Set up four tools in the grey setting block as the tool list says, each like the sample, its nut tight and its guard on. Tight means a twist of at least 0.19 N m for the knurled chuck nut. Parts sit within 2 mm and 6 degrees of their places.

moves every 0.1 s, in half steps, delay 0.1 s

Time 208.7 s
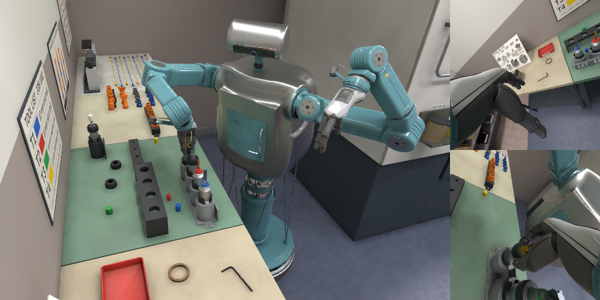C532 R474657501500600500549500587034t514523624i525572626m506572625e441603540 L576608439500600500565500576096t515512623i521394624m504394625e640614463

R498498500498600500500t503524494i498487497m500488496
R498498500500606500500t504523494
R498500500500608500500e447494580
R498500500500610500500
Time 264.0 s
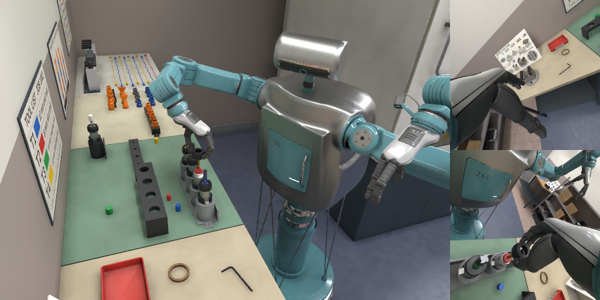C532 R486640466500600500590500457034t515523624i523572625m506572625e466600543 L594608389500600500577500564096t515512623i521394624m504394625e660614401

R500528500
R498530502
R498540502e496514502
R500548500e496516502
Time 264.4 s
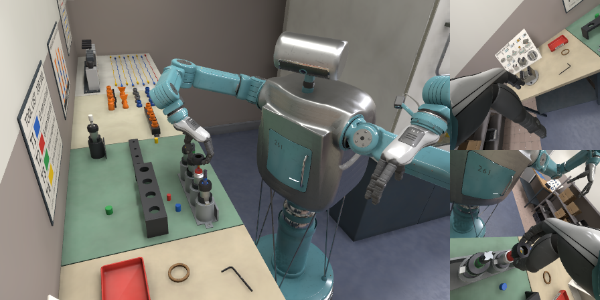C532 R486647466500600500590500457034t515523624i523572625m506572625e465603544 L594608389500600500577500564096t515512623i521394624m504394625e660614401

R502546500e496518502
R500538500e496518500
R500526500e498510500
R500518500
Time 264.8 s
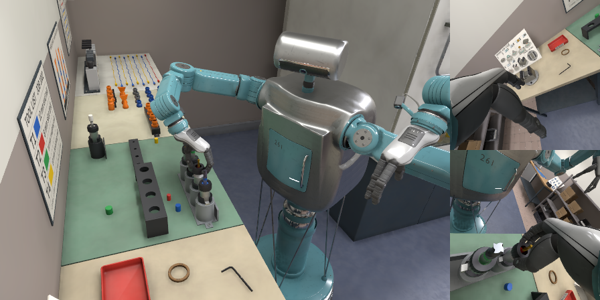C532 R486655466500600500590500457034t515523624i523571625m506572625e465607544 L594608389500600500577500564096t515512623i521394624m504394625e660614401

hold
hold
hold
R498502500500520500500
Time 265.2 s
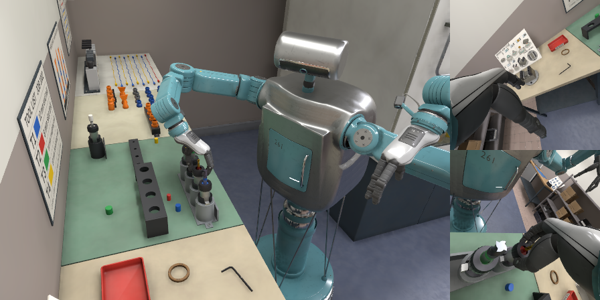C532 R486656466500600500590500457034t515523624i523572625m506572625e465607544 L594608389500600500577500564096t515512623i521394624m504394625e660614401

R498502500500542500500
R498502500500568500500e500478554
R498502500500586500500
R500502500498590500500t503518496e512452557
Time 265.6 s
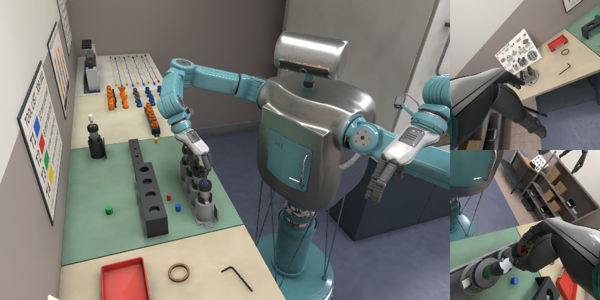C532 R487656466500600501557501418034t514523624i523572625m506572625e465603553 L594608389500600500577500564096t515512623i521394624m504394625e660614401

R498502500498588500500e520434541
R498502500500582500500
R500502500500578500500e532424501
R500502500500574500500e526442491
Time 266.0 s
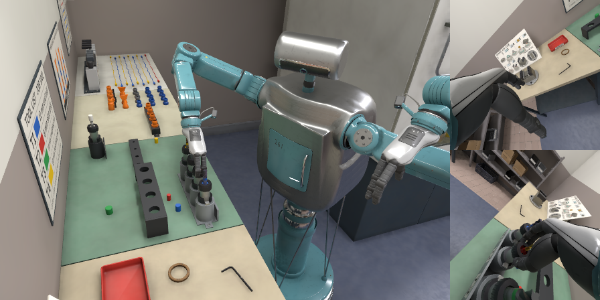C532 R487656466499600500502500400034t515523624i523572625m506572625e470588558 L594608389500600500577500564096t515512623i521394624m504394625e660614401

R500502502500576500500e509480486
R500502500500582500500e497504474
R498502500498590500500
R498502500500598500500
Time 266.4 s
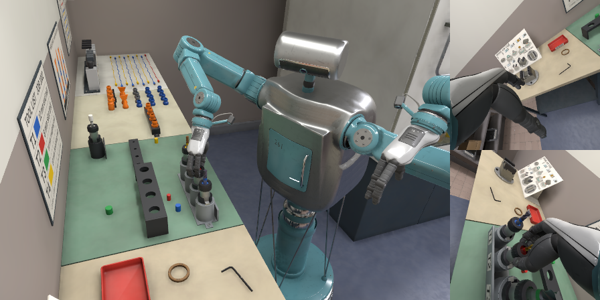C532 R487656466500600500452500412034t516523624i523572625m506572625e471585553 L594608389500600500577500564096t515512623i521394624m504394625e660614401

R500502500500604500500e532462411
R498502500500606500500
R498502500500606500500
R498502500502606500500t500519495m500492498e544488404
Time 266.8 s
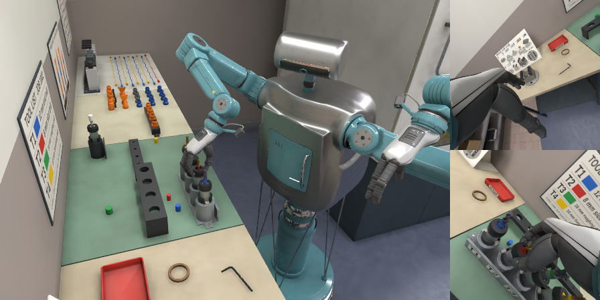C532 R487656466501600500405501468034t516522624i523571625m506572625e478580534 L594608389500600500577500564096t515512623i521394624m504394625e660614401

R500502500502606500500
R500502500502604502500
R500502500500604502500e533514431
R498502502500604500500e533514439
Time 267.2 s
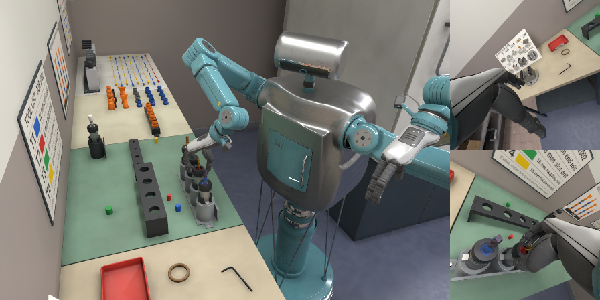C532 R487656466500600500414500551034t514522624i523571625m506572625e486580517 L594608389500600500577500564096t515512623i521394624m504394625e660614401

R500502500500600500500
R500502500500582500500e516520463
R500502500500558500500
R500502502500528500500
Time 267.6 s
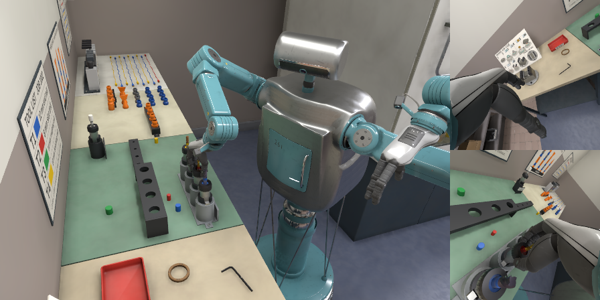C532 R486656466500600500449500586034t514522624i523571625m506572625e489584510 L594608389500600500577500564096t515512623i521394624m504394625e660614401

R500502500500508500500
Rt503519496
hold
Rt503517496i499492498m500492498
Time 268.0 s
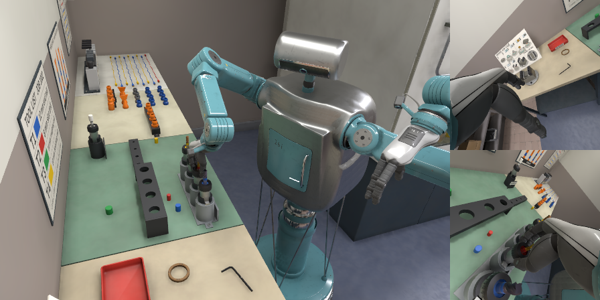C532 R486656466500600500453500588034t514522624i523571625m506572625e490584509 L594608389500600500577500564096t515512623i521394624m504394625e660614401

R500502500500494500500t501508498i500496499m500496499
R500502500500486500500t499500500i500501500m500501500
R500502500500472500500t499499500
R500502500500458498500t499499500i500502500m500502500
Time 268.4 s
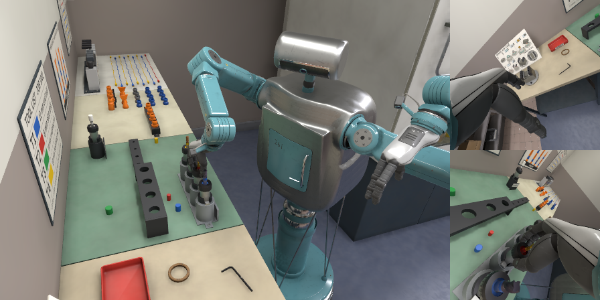C532 R487656466500600500441500581038t515520624i524573625m506573625e489584510 L594608389500600500577500564096t515512623i521394624m504394625e660614401

R500500500500436498500t499498500i500502500m500502500e495478526
R500500502498416500500t499497500i500504500m500504500
R500498502498402500500t500496500m500503500
R500498500500394500500t501497500
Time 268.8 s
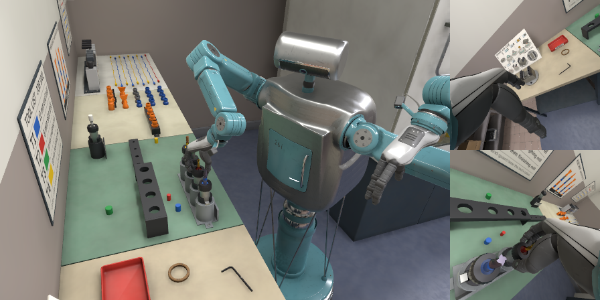C532 R486656466500600500405500531045t514517624i524576625m506577625e487579518 L594608389500600500577500564096t515512623i521394624m504394625e660614401

R500500500500392500500t501499500e469486571
R502500500500394500500
R502500502500394500500
R500500502500392500500e456518598
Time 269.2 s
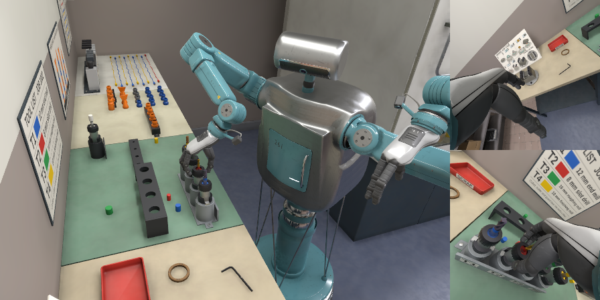C532 R487656466500600501407500464046t515516624i524577625m506577625e479578534 L594608389500600500577500564096t515512623i521394624m504394625e660614401

R498500502500392498500
R498500502500394498500e464536597
R498500500498402498500
R498500500498412498500
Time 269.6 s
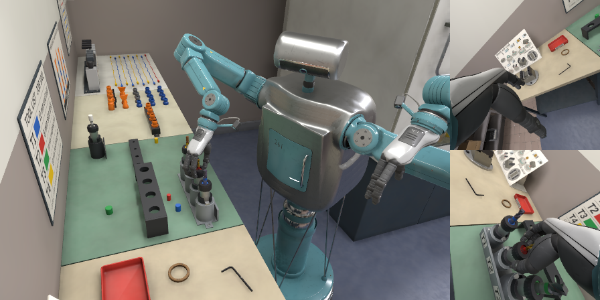C532 R487656466500600501458500409046t515516624i524577625m506577625e471585553 L594608389500600500577500564096t515512623i521394624m504394625e660614401

R496500500500420498500
R496500498500422500500
R498500498498422500500e473570515
R498502500500420500500e468598501 Le500498500
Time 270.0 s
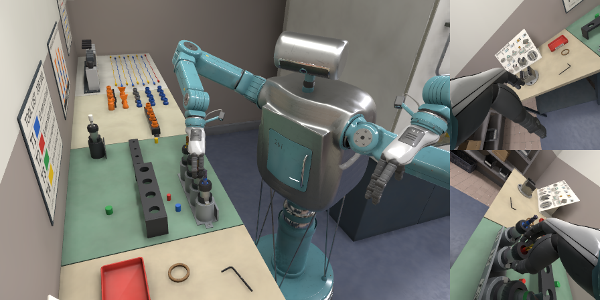C532 R487656466500600500521500402046t515516624i524577625m506577625e467595559 L594608389500600500577500564096t515512623i521394624m504394625e660614401

R496502502500412500500e473600479
R498502500500404500500
R500502498500398500500
R500500498500394500500
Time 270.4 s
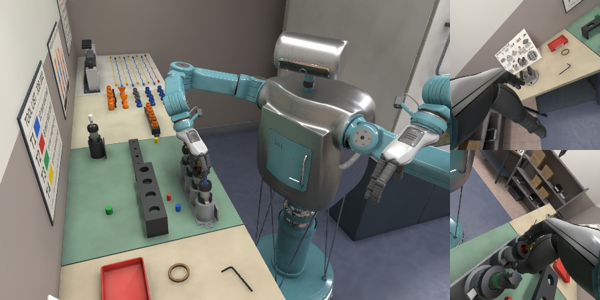C532 R486656466500600500579500438046t515516624i524577625m506577625e463611551 L594608389500600500577500564096t515512623i521394624m504394625e660614401

R500500498500392500500
R500500498500390502500e518512399
R500502498500390502500e528492397
R500500498500392502500
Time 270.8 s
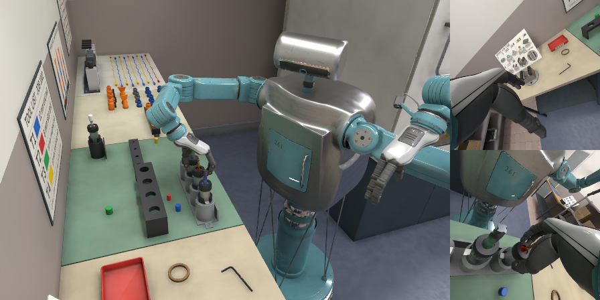C532 R486656466501600499599499512046t515516624i524577625m506577625e466614531 L594608389500600500577500564096t515512623i521394624m504394625e660614401

R500500500502392504500e542480408
R502502500502392504500e545464418
R500500498500392504500e547448430
R498498498500394504500t500503500i500497500m500498500e548438444
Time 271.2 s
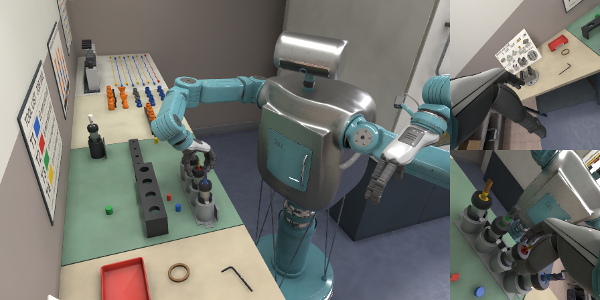C532 R487657466502600499569499572046t515516624i524577625m506577625e475608515 L594608389500600500577500564096t515512623i521394624m504394625e660614401

R498498500502410504500t500506500i500495500m500495500e542446462
R500498500502434504500i500495500e529462479
R500500500500466502500t500505500i500495500m500495500
R498500500500494500500t500499500i500499500m500495500
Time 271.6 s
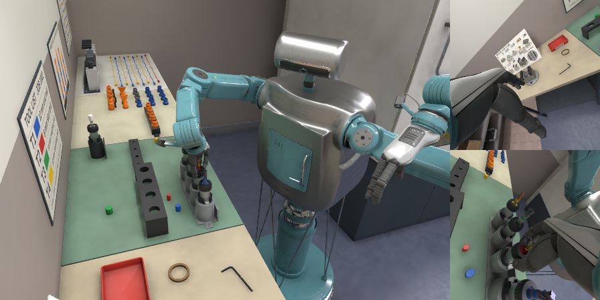C532 R487656466500600500527500596037t515521625i524573626m506572625e481600509 L594608389500600500577500564096t515512623i521394624m504394625e660614401

R498500500500522500500t500501500i500499500m501500500e498496508
R498500500500546502500t501509498i500495499m500497499
R498500500500570502500t502517496i499492498m500494497
R500502500500590500500t502521495i499490498m499490497e472506537
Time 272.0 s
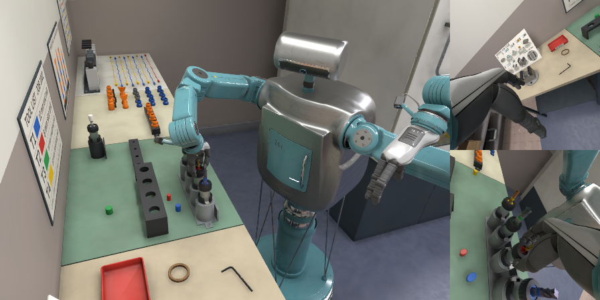C532 R486656466500600500561500579035t515522624i524571625m506572625e479601511 L594608389500600500577500564096t515512623i521394624m504394625e660614401

R500500500498602500500t502513498i499493499m500493498
R500500500498606500500t502513497e461494572
R500500500500608498500t502515496i499492498m500492497e457506582
R498500500500610498500t502518496i499491498m499491497e456516598
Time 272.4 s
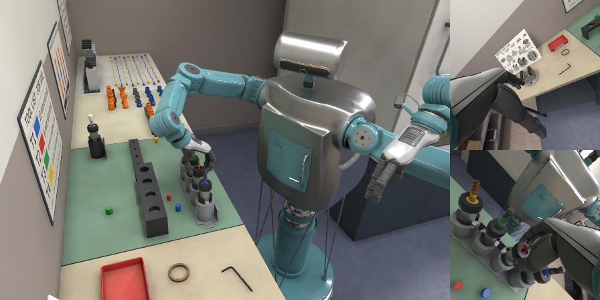C532 R486656466499600500597501524035t515522624i524572626m507572625e471601525 L594608389500600500577500564096t515512623i521394624m504394625e660614401

R498500502500610500500m499490497
R498500502498608500500t502518496i498490498
R498500500498608500500e490474598 Le500498500
R498500500498608500500
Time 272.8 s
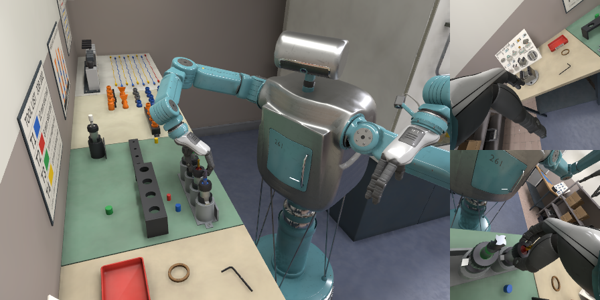C532 R486656466500600501580501439034t516523624i524572625m506572625e466600546 L594608389500600500577500564096t515512623i521394624m504394625e660614401

R498500500500606500500e515442571
R498500500500600500500
R498500500498580500500e539416520
R498500500498558502500
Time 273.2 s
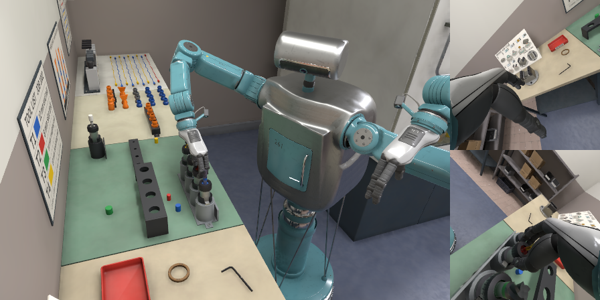C532 R487656466500600500527500404034t516522624i524571625m506572625e471585556 L594608389500600500577500564096t515512623i521394624m504394625e660614401

R498500500500546502500t501517496i499491498m500492498
R500500500500542500500
R498500500500542500500t500516496i499492498e557430468
R498500502502544500500t500513497i499493498m500493498e543452476
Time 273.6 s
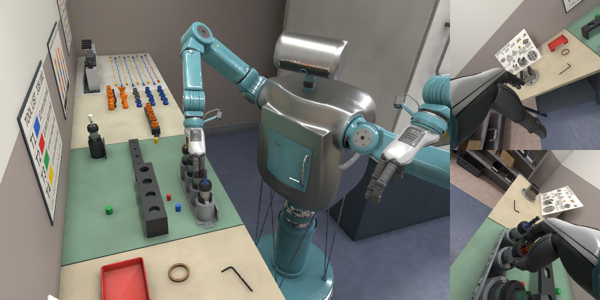C532 R487656466500600500496500400035t516522624i524572625m506572625e482570551 L594608389500600500577500564096t515512623i521394624m504394625e660614401

R498500502502546500500e529472483
R498502500500546500500i499493499e512490489
R500500500500546500500t501515497i499492499m500492498e496504494
R498500500500550500500t501518496i499491498m499491497e482518495
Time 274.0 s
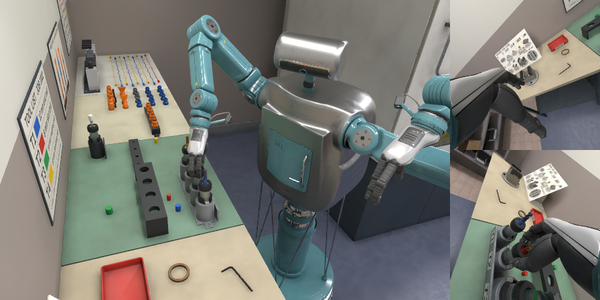C532 R487656466500600501468501405035t515522624i524572625m507572625e485567549 L594608389500600500577500564096t515512623i521394624m504394625e660614401

R498502500500570500500i499490498m499490497e475530481
R498502500500592500500t501516496i498492498m499491497e472540457
R498500500500606502500t501519495i498491498e483536431
R498500500500610502500
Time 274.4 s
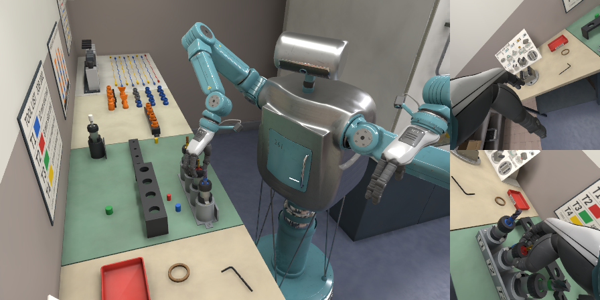C532 R487657466500600500414500449034t515522624i524571625m506572625e480574540 L594608389500600500577500564096t515512623i521394624m504394625e660614401

R498500500500610500500
R498500500500610500500
R498500500500610500500
R500500500502608502500
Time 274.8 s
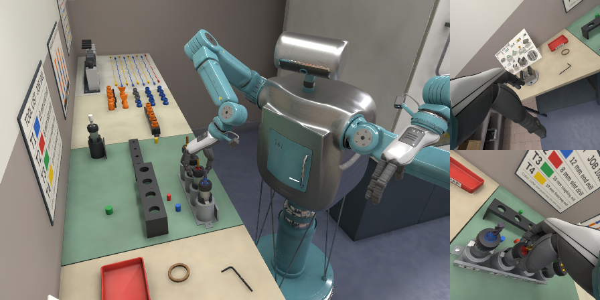C532 R487657466501600499401501516034t514522624i524571625m506572625e487575522 L594608389500600500577500564096t515512623i521394624m504394625e660614401

R500500500502608502500
R500500500500606500500
R500500502500590500500
R500500502500568500500
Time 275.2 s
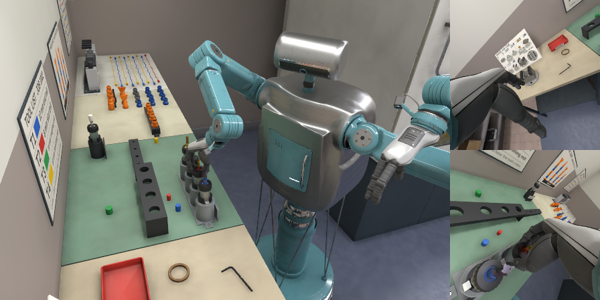C532 R487657466500600500438501579034t514522624i524571625m506572625e491581511 L594608389500600500577500564096t515512623i521394624m504394625e660614401

R500500500500538500500
R500500500500514500500t503516497i499492499
Rt502512498i499494499m500493498
hold
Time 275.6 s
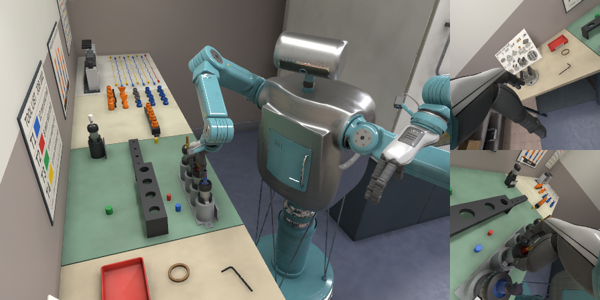C532 R486657466500600500453500588035t515522624i524571625m506572625e491583509 L594608389500600500577500564096t515512623i521394624m504394625e660614401

Rt502514497
R500500500500496500500t501508499i500496499m500496499
R500500500500490500500t500501500i500499500m500499500
R500500500500478500500t500499500i500501500m500501500e504488506
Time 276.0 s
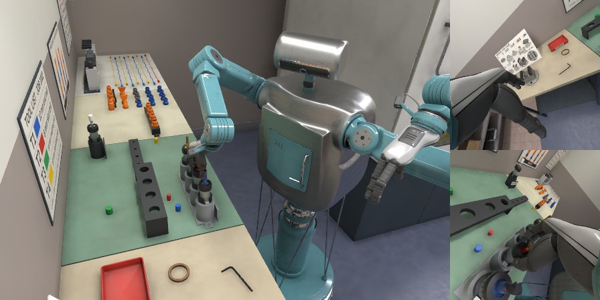C532 R486657466500600500450500587036t515521624i524571625m506572625e491583509 L594608389500600500577500564096t515512623i521394624m504394625e660614401

R500500500500464500500t500499500i500502500m500502500
R500500500500444500500t499498500i500502500m500502500
R500500500500422500500t499498500i500503500m500503500
R500500502500406500500t499496500i500503500m500504500e474484549
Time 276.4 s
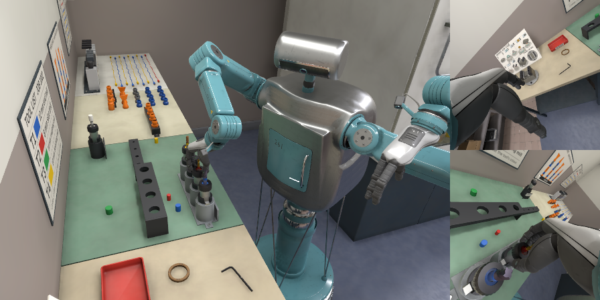C532 R486657466500600500415500553042t515518625i524575626m506575625e490579514 L594608389500600500577500564096t515512623i521394624m504394625e660614401

R502500502500398500500t500497500i500503500m500502500e459496560
R500500500500394500500
R500500500500392500500
R500498500498394500500e458502590
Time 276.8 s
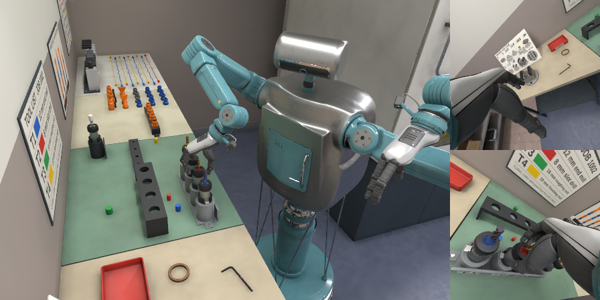C532 R487657466500600501401500488046t515516625i524577626m506577625e481579528 L594608389500600500577500564096t515512623i521394624m504394625e660614401

R500498502498394500500
R500500502500392500500
R498502502502392498500e462536599
R498502502500398498500
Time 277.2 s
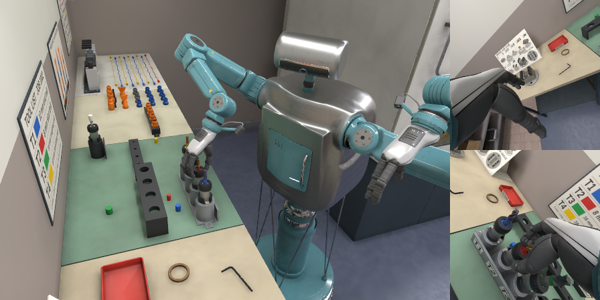C532 R487657466500600501438501421046t515516625i524577626m506577625e473583548 L594608389500600500577500564096t515512623i521394624m504394625e660614401

R496500500498410500500
R496500500498418498500e488526544
R498500498500422498500e485536527
R498500498500424500500e475564515
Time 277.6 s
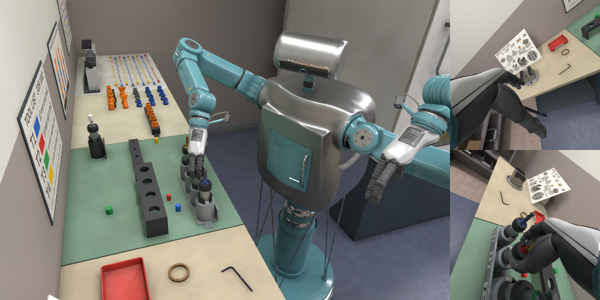C532 R487656466500600500502500400046t515516625i524577626m506577625e469590558 L594608389500600500577500564096t515512623i521394624m504394625e660614401

R498502500500422500500e468592503
R496502500500414500500e473598485
R496500500500406500500e481582463
R500500500500400500500
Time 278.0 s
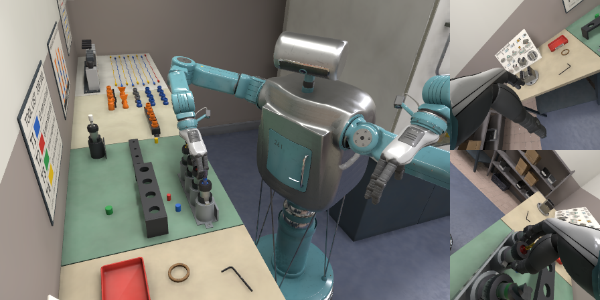C532 R486656466500600500554500416046t515516625i524577626m506577625e464608556 L594608389500600500577500564096t515512623i521394624m504394625e660614401

R500502500500394500500
R500500498500392500500
R500500498500390500500e516512399
R500502498500390502500e526492397
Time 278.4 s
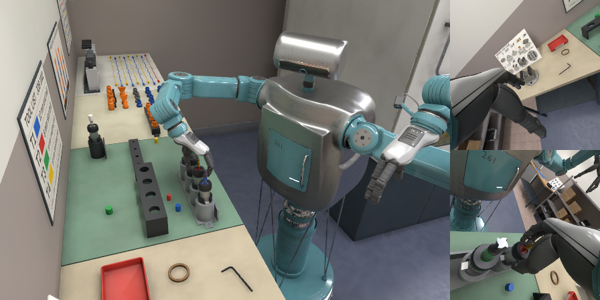C532 R486657466501600500597499477046t515516625i524577626m506577625e465615538 L594608389500600500577500564096t515512623i521394624m504394625e660614401

R500500498500392504500
R500500498500392504500e538488405
R502502500502392504500e544470414
R500500498502392504500e547454426
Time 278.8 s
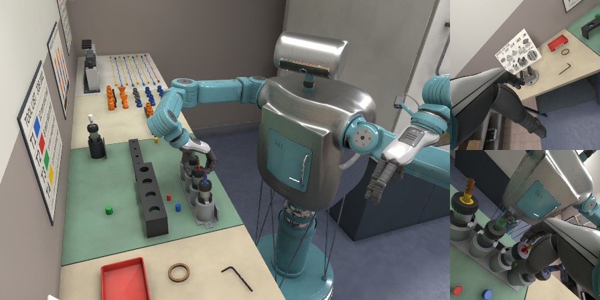C532 R487657466502600499580499561046t515516625i524577626m506577625e472612519 L594608389500600500577500564096t515512623i521394624m504394625e660614401

R500496498500392504500t500502500i500499500m500499500e551436438
R498498500500404504500t500506500i500495500m500495500e544438458
R498498502500424504500e531452477
R498500502502456502500t500505500i500494500m500495500
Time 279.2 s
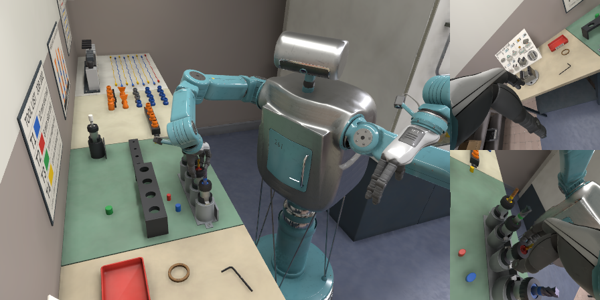C532 R487657466501600500529500596038t515520625i524573626m506573625e480601510 L594608389500600500577500564096t515512623i521394624m504394625e660614401

R498500500500486502500t501500500i500497500m500495500
R498500498500516502500t501505499m500498499
R498500498500538502500t501513497i499494498m500495498e496500506
R498500498500564500500t501520495i499491498m500492497
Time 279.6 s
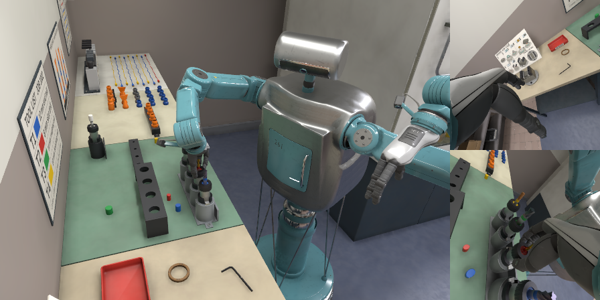C532 R486657466500600500538500592036t515522624i524572626m506572625e480601510 L594608389500600500577500564096t515512623i521394624m504394625e660614401

R498500500500584500500i499490497m500491497e477502535
R498500502500600500500t502519496i498489498m500490497
R500500500500606500500i498489498e463494567
R500500500500610500500
